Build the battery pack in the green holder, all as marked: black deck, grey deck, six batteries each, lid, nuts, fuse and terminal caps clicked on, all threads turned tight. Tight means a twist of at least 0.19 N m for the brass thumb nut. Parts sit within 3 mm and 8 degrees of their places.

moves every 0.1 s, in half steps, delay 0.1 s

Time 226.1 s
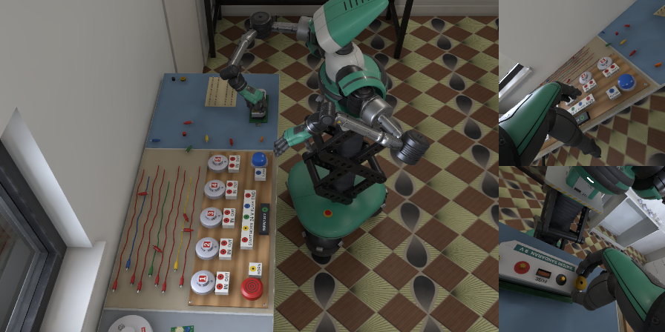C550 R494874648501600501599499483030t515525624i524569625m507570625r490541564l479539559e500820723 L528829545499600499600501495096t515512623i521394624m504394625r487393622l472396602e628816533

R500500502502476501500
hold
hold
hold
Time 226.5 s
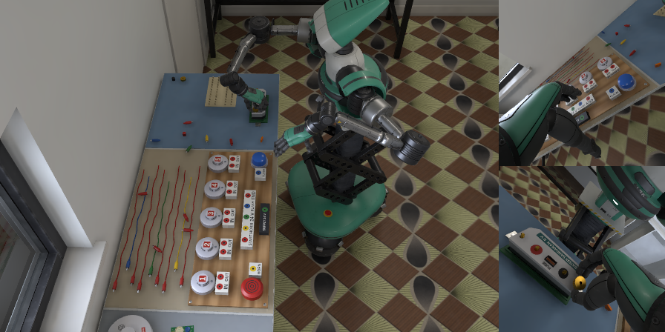C550 R494874648500600502599500512030t516525624i524569625m507570625r490541566l479539560e499819716 L528829545499600500600501495096t515512623i521394624m504394625r487393622l472396602e628816533

Rm500499500
Rt499506500i500495500m500493500
R500500500500502500500t499511500i500489500m500488500
R500500500500504500500i500489500
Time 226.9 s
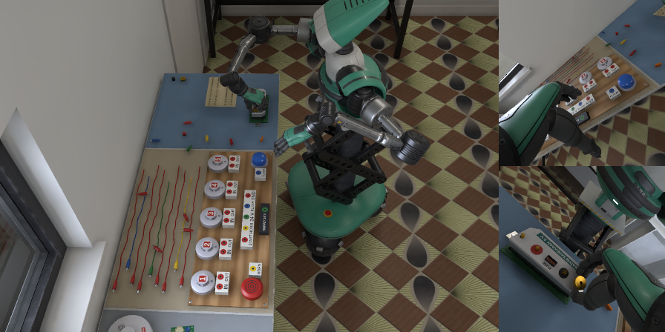C550 R494874648500600502599500512028t515526624i524569625m507568626r490541566l479539560e499819716 L528829545499600500600501495096t515512623i521394624m504394625r487393622l472396602e628816533

R500500500500508500500t501503499i499501500m500500499
R500502500500520502500t501509496i499502498m499497496r500500498l500500498
R500502500500538502500t502516494i499498498m499494495r500500497l501500497
R500500502500564500500t501510497i500498499m499496498e511498553
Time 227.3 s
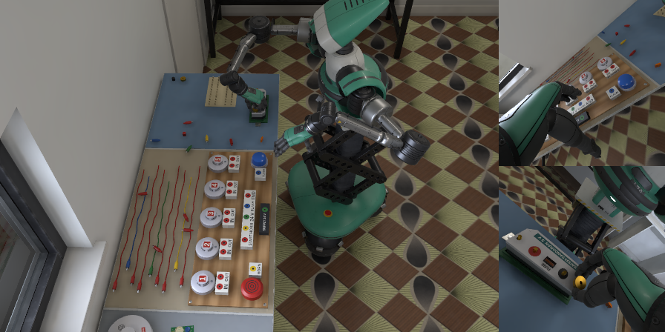C550 R494874648499600502600500505021t515529625i523564625m507565626r490541565l479539559e499820718 L528829545499600500600501495096t515512623i521394624m504394625r487393622l472396602e628816533

R500498502500582500500t501510497i500496499m500494498r500500497l501501497
R500498502498590500500r500500497e524494581
R500498502499592502500t501511497i499496499m500492498l500500498
R500498502499594502500t501513496i499495499m500491497r500500497l500500498
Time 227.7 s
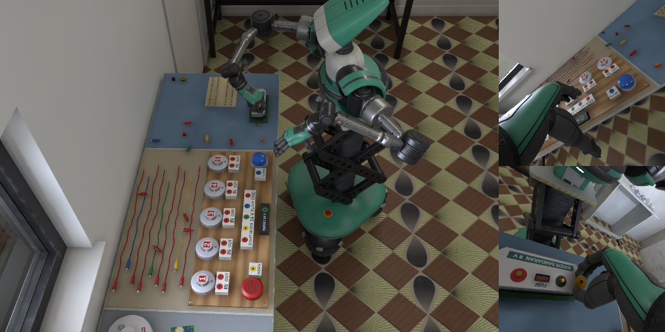C550 R494874648500600503588501453019t515530624i524563624m506565625r490541561l479540556e502819730 L528829545499600500600501495096t515512623i521394624m504394625r487393622l472396602e628816533

R500498502498592500500t501515496l500500498e536486574
R500498502498592500500r500501497l500501498
R500500502498592500500m499490496l500501498
R500500500499592502500t502514496i499494498
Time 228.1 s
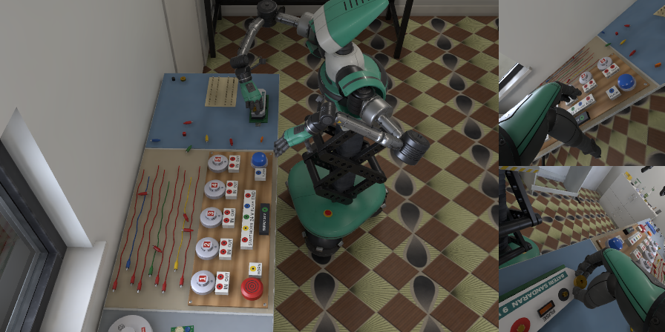C550 R494874648501600503540502408018t515531624i524563625m507565625r490541558l479540553e509817745 L528829545499600500600501495096t515512623i521394624m504394625r487393622l472396602e628816533

R500498500500588502500r499501499l500501498e523468527
R500500500500586502500
R500500500500586500500e506498507
R500500500498588500500t501513496r500501499
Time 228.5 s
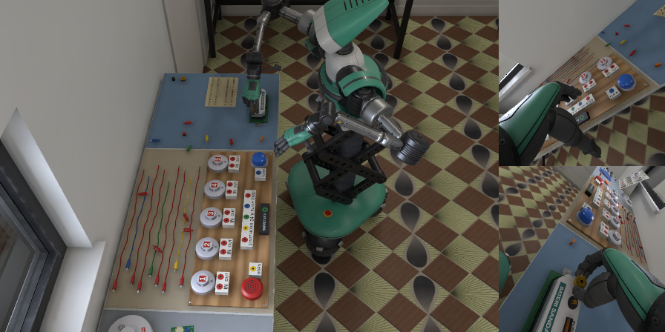C550 R495874647501600502477502403018t515531624i524563625m506565625r490542557l478542551e514811752 L528829545499600500600501495096t515512623i521394624m504394625r487393622l472396602e628816533

R500500500499590502500
R500498498499566502500
R498498499499532502500
R498498500500508500500t500513496i499495499
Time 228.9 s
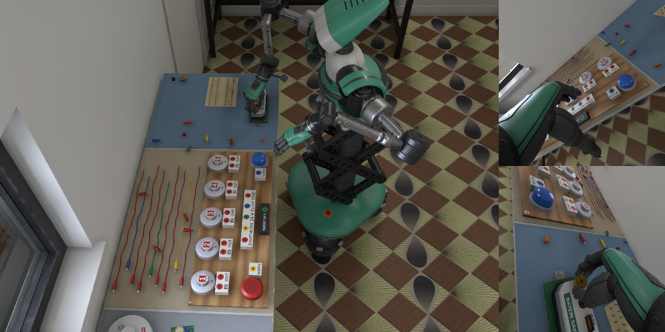C550 R495874647500600500428500431018t516531624i524563624m506565625r490543556l478542551e512813749 L528829545499600500600501495096t515512623i521394624m504394625r487393622l472396602e628816533

Rt500509498i499498500m500493498
Rt500510497i499497499
Ri499496499
R500500500500498500500t500505499i500498500m500497499
R500500502500496500500t500501500i501500500m500500499
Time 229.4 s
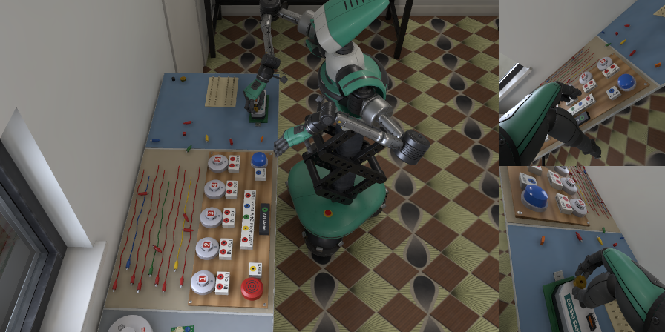C550 R495874647500600500425500433019t515530624i524563625m506565625r490543556l478542551e512813748 L528829545499600500600501495096t515512623i521394624m504394625r487393622l472396602e628816533

R500500502502472500500t500499500i500501500m500501500e509488512
R500500502502438500500t500499500i500502500m500502500
R500500502500418498500t500498500i500503500m500502500
R500498502498414499500t500497500i500503500m500503500
